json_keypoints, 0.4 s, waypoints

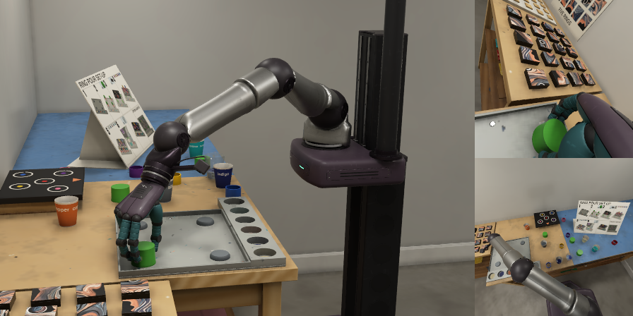R 621 543 871, 0 2 -100, 71 70 2, 46, tips 15 15 125, 24 75 126, 6 76 125, -10 43 56, -22 41 51. Base. Camera 686 1822 1399, -19 -95 -25, -98 19 1
{"arm": {"points": [621.2, 540.1, 991.1, 597.8, 519.6, 870.6, 644.6, 565.9, 871.6], "thumb": [14.5, 14.6, 124.5], "index": [23.5, 74.9, 125.6], "middle": [5.9, 76.1, 125.4], "ring": [-10.1, 43.3, 55.6], "little": [-21.8, 41.4, 50.8]}, "base": [0.0, 0.0, 0.000]}

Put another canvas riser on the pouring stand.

{"arm": {"points": [624.6, 493.3, 1034.5, 589.4, 461.1, 913.8, 659.8, 530.9, 915.4], "thumb": [14.4, -1.2, 124.5], "index": [23.5, 93.7, 125.5], "middle": [6.0, 93.9, 125.4], "ring": [-10.0, 41.2, 60.8], "little": [-20.9, 39.1, 56.0]}, "base": [-0.3, -0.6, 0.000]}
